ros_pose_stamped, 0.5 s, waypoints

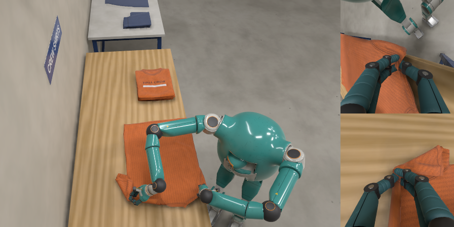R 579 -438 838, 26 -59 -77, -82 -55 15, 0, tips 0 -4 146, 12 2 146, -12 4 147. L 328 -128 838, -52 -26 -81, 57 60 -56, 0, tips 0 7 145, 12 -3 147, -12 -2 146. Base. Camera 1196 127 2375, -61 -34 -72, -52 86 3
right_pose: {position: {x: 0.5793, y: -0.4384, z: 0.8381}, orientation: {x: 0.840, y: -0.422, z: 0.262, w: 0.219}}
right_gripper: {position: 0.0000}
right_thumb: {thumb_x: 0.0000, thumb_y: -0.0039, thumb_z: 0.1455}
right_index: {index_x: 0.0115, index_y: 0.0018, index_z: 0.1463}
right_middle: {middle_x: -0.0115, middle_y: 0.0037, middle_z: 0.1467}
left_pose: {position: {x: 0.3278, y: -0.1276, z: 0.8380}, orientation: {x: -0.379, y: -0.873, z: 0.236, w: 0.197}}
left_gripper: {position: 0.0000}
left_thumb: {thumb_x: 0.0000, thumb_y: 0.0068, thumb_z: 0.1452}
left_index: {index_x: 0.0115, index_y: -0.0033, index_z: 0.1471}
left_middle: {middle_x: -0.0115, middle_y: -0.0019, middle_z: 0.1464}
base: {forward: 0.0000, left: 0.0000, turn_left: 0.000}

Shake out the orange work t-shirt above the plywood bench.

right_pose: {position: {x: 0.5799, y: -0.4373, z: 0.8404}, orientation: {x: 0.818, y: -0.452, z: 0.194, w: 0.299}}
right_thumb: {thumb_x: 0.0000, thumb_y: 0.0251, thumb_z: 0.1259}
right_index: {index_x: 0.0115, index_y: -0.0204, index_z: 0.1331}
right_middle: {middle_x: -0.0115, middle_y: -0.0203, middle_z: 0.1331}
left_pose: {position: {x: 0.3281, y: -0.1266, z: 0.8359}, orientation: {x: -0.379, y: -0.868, z: 0.258, w: 0.191}}
left_thumb: {thumb_x: 0.0000, thumb_y: -0.0215, thumb_z: 0.1267}
left_index: {index_x: 0.0115, index_y: 0.0202, index_z: 0.1331}
left_middle: {middle_x: -0.0115, middle_y: 0.0205, middle_z: 0.1330}
base: {forward: 0.0001, left: 0.0001, turn_left: 0.000}
